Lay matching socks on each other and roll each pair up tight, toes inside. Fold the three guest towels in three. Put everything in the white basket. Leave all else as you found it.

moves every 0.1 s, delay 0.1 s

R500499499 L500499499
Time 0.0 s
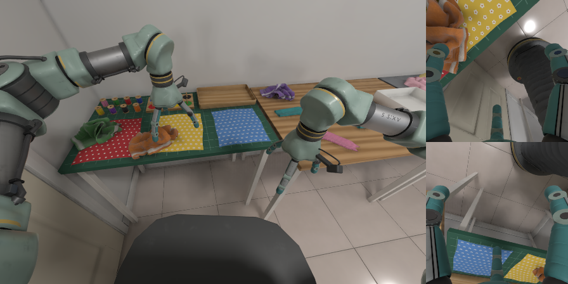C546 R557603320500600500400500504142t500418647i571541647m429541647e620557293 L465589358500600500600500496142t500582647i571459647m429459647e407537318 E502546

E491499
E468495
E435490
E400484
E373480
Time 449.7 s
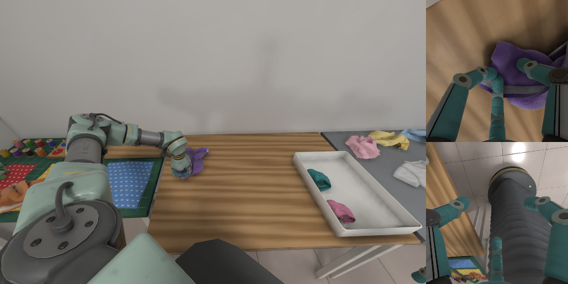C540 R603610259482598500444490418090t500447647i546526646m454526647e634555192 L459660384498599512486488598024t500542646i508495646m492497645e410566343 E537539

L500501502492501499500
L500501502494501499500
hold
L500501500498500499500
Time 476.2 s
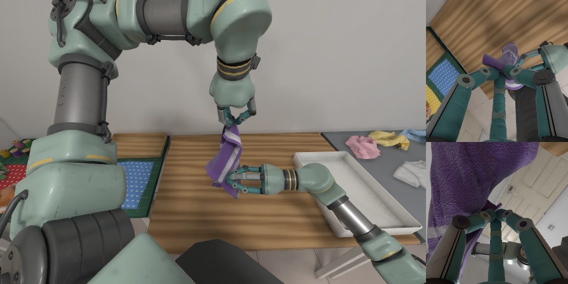C540 R513602329403518517483499402000t500490647i506502650m494502650e597602255 L510555342505593536599500486005t500520646i505498646m496503647e440507340 E537539

Rt500507499
R501498500t500508499
Rt500505497i492495495m509496495
Rt500510494i485491490m516491490
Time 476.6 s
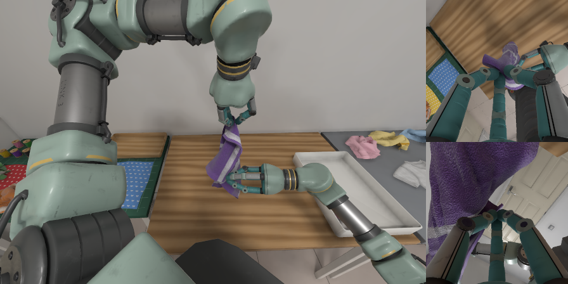C540 R513602330403518517483499402000t500493649i506504650m493504650e597602255 L510555342505593536599500486005t500520646i505498646m496503647e440507340 E537539

Rt500517490i477486484m523487484
Rt500521487i472483478m528484478
hold
Rt500520488
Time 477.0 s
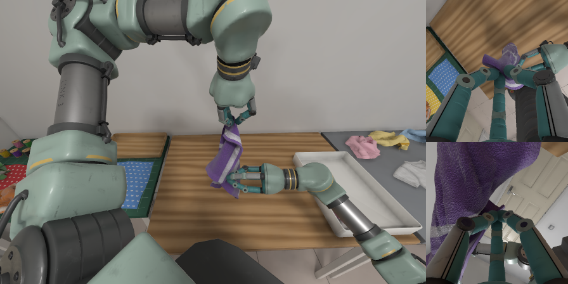C540 R514601330403518517483499402000t500494647i505504649m494503649e597602255 L510555342505593536599500486005t500520646i505498646m496503647e440507340 E537539

hold
hold
hold
hold
hold
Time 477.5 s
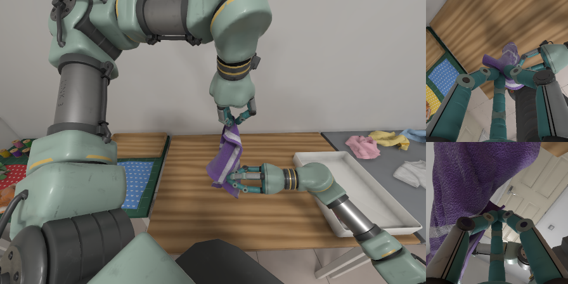C540 R513601330403518517483499402000t500494647i505504649m494503649e597602255 L510555342505593536599500486005t500520646i505498646m496503647e440507340 E537539

hold
hold
hold
hold
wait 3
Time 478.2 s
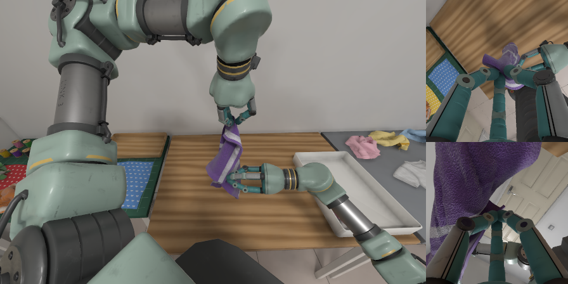C540 R513601330403518517483499402000t500494647i505504649m494503649e597602255 L510555342505593536599500486005t500520646i505498646m496503647e440507340 E537539

hold
R502498497
R505497496
R509497495
R512496494
R514496493
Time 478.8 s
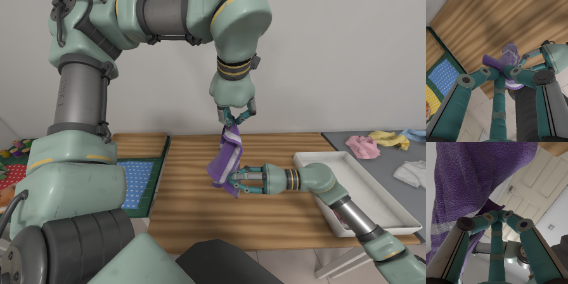C540 R515601329403518517483499402000t500494647i505504649m494503649e598602255 L510555342505593536599500486005t500520646i505498646m496503647e440507340 E537539

R516496492501500501500
R517495492
R518496492
R518495492
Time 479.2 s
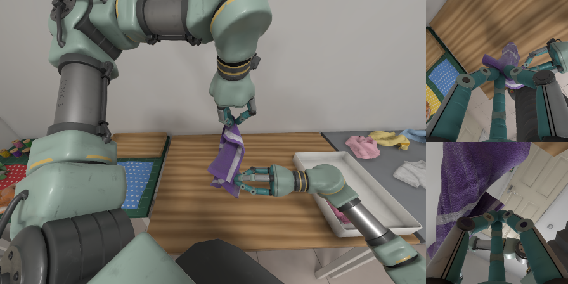C540 R520600327403517517483500402000t500494647i505504649m494503649e601602252 L510555342505593536599500486005t500520646i505498646m496503647e440507340 E537539

R517495492
R518495492
R517495492
R516495493
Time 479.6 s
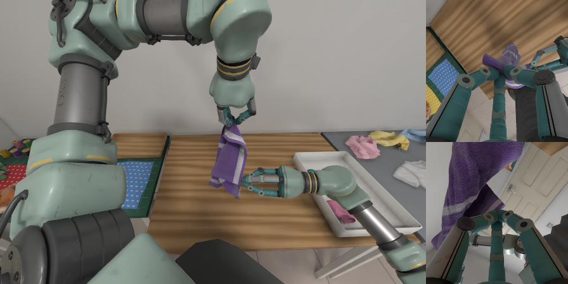C540 R525599325403517517483500402000t500494647i505504649m494503649e604601249 L510555342505593536599500486005t500520646i505498646m496503647e440507340 E537539

R515496493
R513496494
R510497495
R507498496t500502499i499498497m502499497
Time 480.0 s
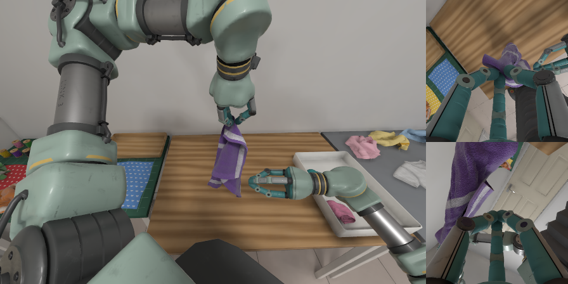C540 R530598324403517517483500402000t500494647i505504649m494503649e606600247 L510555342505593536599500486005t500520646i505498646m496503647e439507340 E537539

hold
Rt500502499
Rt500506497i493495495m508495495
Rt500505498i494495496m507496496
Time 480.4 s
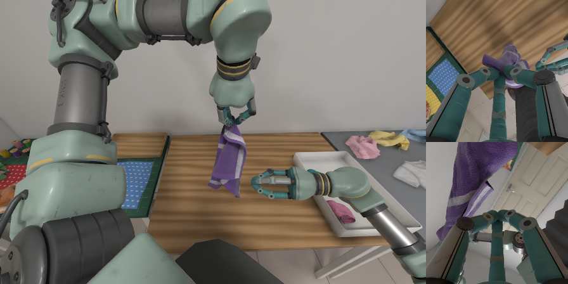C540 R531598323403517517483500402000t500494647i507505648m493505649e607600246 L509555342505593536599500486005t500520646i505498646m496503647e439507340 E537539

Ri494495496
Rt500502498i497497497m504497497
Rt500494499i505502500m495502500
hold
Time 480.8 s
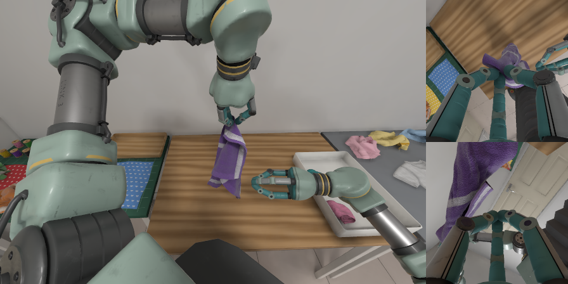C540 R531598323403517517483500402000t500494647i507505648m493505648e607600246 L510555342505593536599500486005t500520646i505498646m496503647e440507340 E537539

Rt500494499i504501499
Rt500494499i501500499m499500499
Rt500494499
Rt500493500
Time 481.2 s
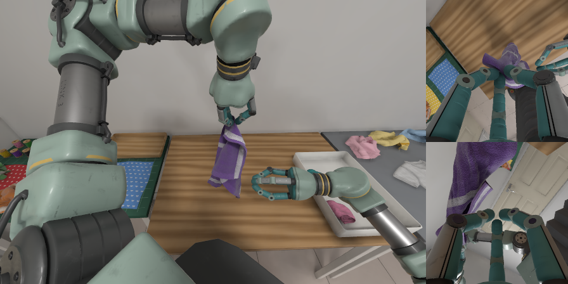C540 R531598323403517517483500402010t500486646i510506647m489506648e607600246 L510555342505593536599500486005t500520646i505498646m496503647e440507340 E537539

Rt500491501m500500499
Rt500490501
Rt500489501
Rt500489501
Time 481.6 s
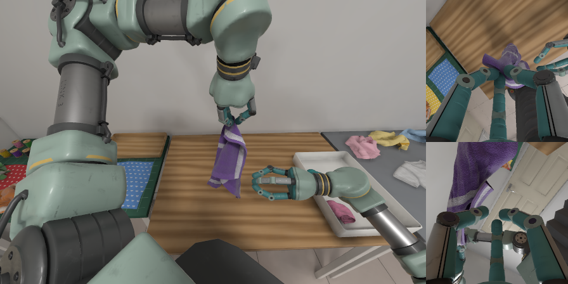C540 R531598323403517517483500402016t500476646i510506647m490506647e607600246 L510555342505593536599500486005t500520646i505498646m496503647e440507340 E537539

Rt500489501
Rt500488500
Rt500489500
Rt500489499
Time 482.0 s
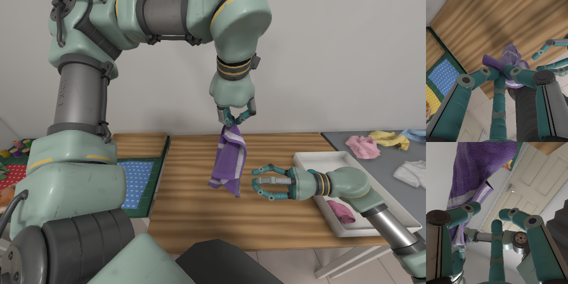C540 R531598323403517517483500402025t500462647i510506647m490506647e607600246 L510555342505593536599500486005t500520646i505498646m496503647e440507340 E537539

hold
hold
Rt500499500
hold
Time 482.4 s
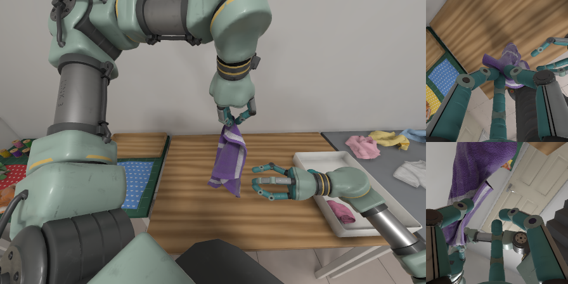C540 R531598323403517517483500402031t500453646i510506647m490506647e607600246 L510555342505593536599500486005t500520646i505498646m496503647e440507340 E537539

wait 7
R498498499
R497499500500501500500
R494499501500502500500
R492500501501503500500
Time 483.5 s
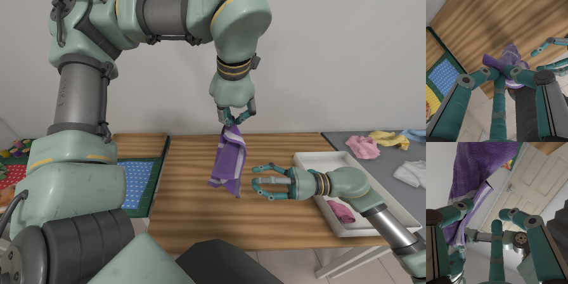C540 R531598324403517517482500402031t500453646i510506647m490506647e607600246 L510555342505593536599500486005t500520646i505498646m496503647e440507340 E537539

R490500502501503500500
R489501502500503499500
R489501502500503499500
R489501502
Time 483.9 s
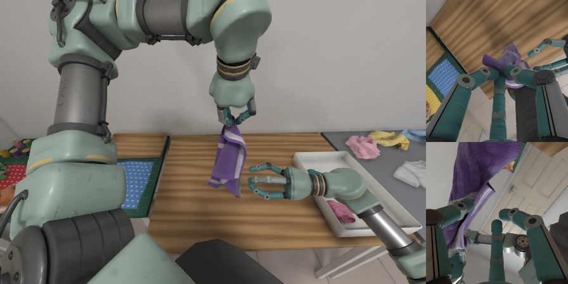C540 R528599325404517520480501402031t500453646i510506647m490506647e606601247 L509555342505593536599500486005t500520646i505498646m496503647e440507340 E537539

R489501502
R488501502
R488501501
R487501501
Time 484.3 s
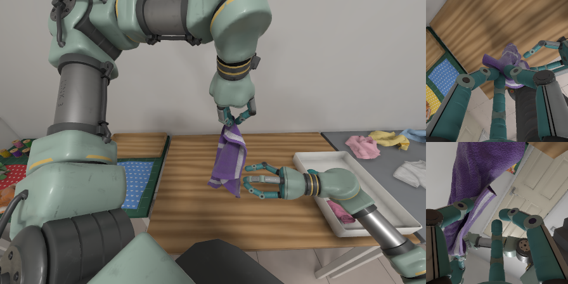C540 R525599326404518522478500403031t500453646i510506647m490506647e605602248 L510555342505593536599500486005t500520646i505498646m496503647e440507340 E537539

R488501501
R488501501
R488501501
R488501501
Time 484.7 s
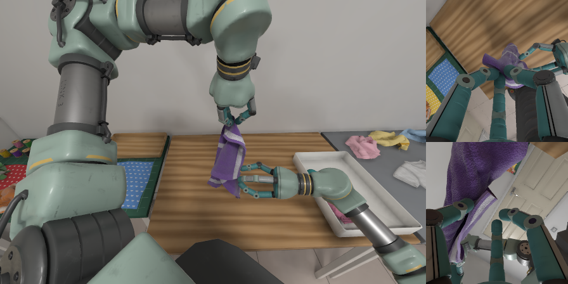C540 R521600327404518522478500402031t500453646i510506647m490506647e603602249 L510555342505593536599500486005t500520646i505498646m496503647e440507340 E537539

R488501501
R488501501
R488501501
R488500500
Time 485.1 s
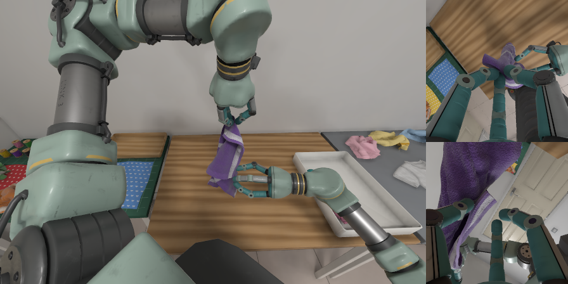C540 R517601328404518522478500402031t500453646i510506647m490506647e601603251 L510555342505593536599500486005t500520646i505498646m496503647e440507340 E537539

R488500500
R489500500
R491500500
R493500499
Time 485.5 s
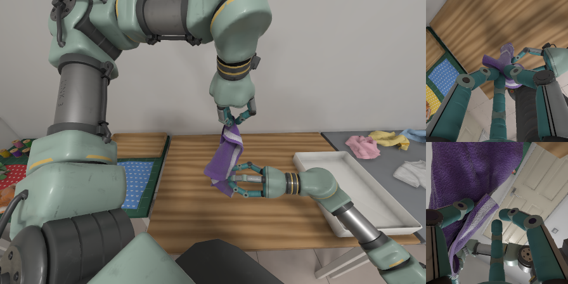C540 R513601328404518522478500402031t500453646i510506647m490506647e599604252 L510555342505593536599500486005t500520646i505498646m496503647e440507340 E537539

hold
hold
hold
hold
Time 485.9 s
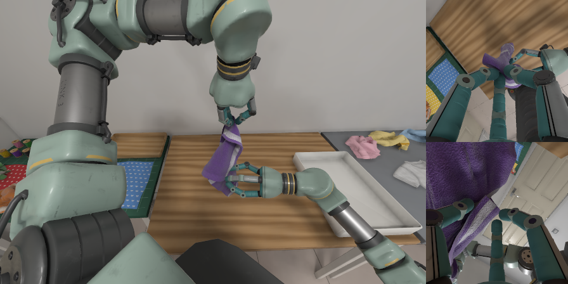C540 R512602328404518522478500403031t500453646i510506647m490506647e598604253 L510555342505593536599500486005t500520646i505498646m496503647e440507340 E537539

hold
hold
hold
hold
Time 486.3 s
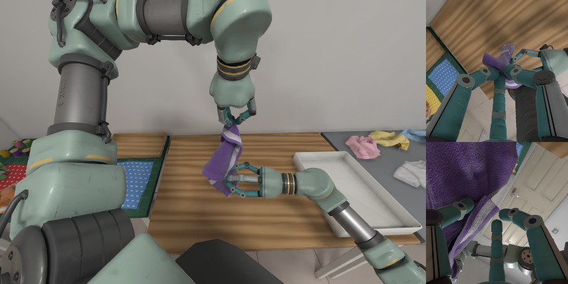C540 R512602328404518522478500402031t500453646i510506647m490506647e598604253 L510555342505593536599500486005t500520646i505498646m496503647e440507340 E537539

hold
hold
hold
hold
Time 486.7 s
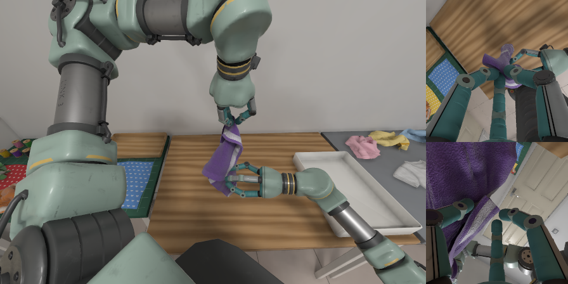C540 R512602328404518522478500402031t500453646i510506647m490506647e598604253 L510555342505593536599500486005t500520646i505498646m496503647e440507340 E537539

hold
R502498498
R505498497
R509497496
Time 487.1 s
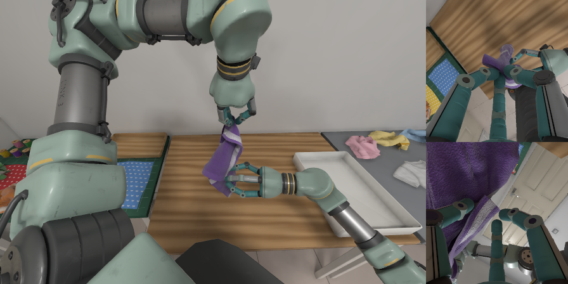C540 R512602328404518522478500402031t500453646i510506647m490506647e598604253 L510555342505593536599500486005t500520646i505498646m496503647e440507340 E537539

R512497495
R515496495
R516495495
R517494495
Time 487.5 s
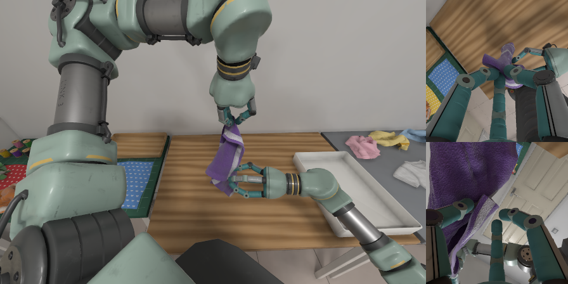C540 R515601328404518522478500403031t500453646i510506647m490506647e600604251 L510555342505593536599500486005t500520646i505498646m496503647e440507340 E537539

R516493495500500501500
R515493495
R514492495
R513491495
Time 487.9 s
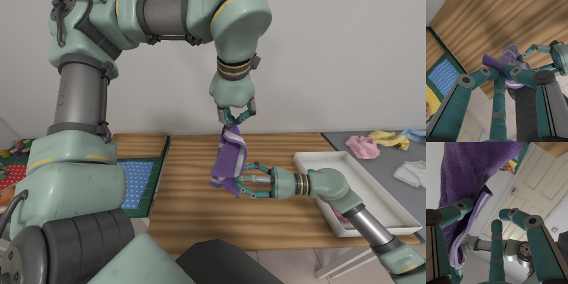C540 R520600327404517522478500403031t500453646i510506647m490506647e603603249 L510555342505593536599500486005t500520646i505498646m496503647e440507340 E537539

R512491495
R511490496
R511489496
R511487496
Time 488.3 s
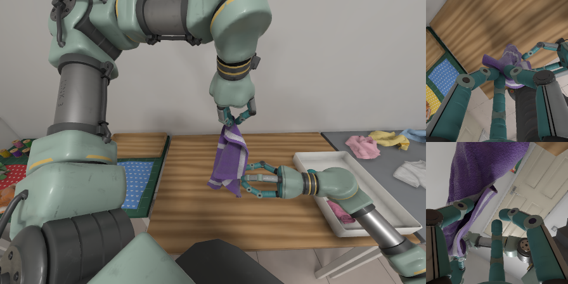C540 R524598326404517522478500403031t500453646i510506647m490506647e605601248 L510555342505593536599500486005t500520646i505498646m496503647e440507340 E537539

R510486496
R510485496
R509484496
R509482496
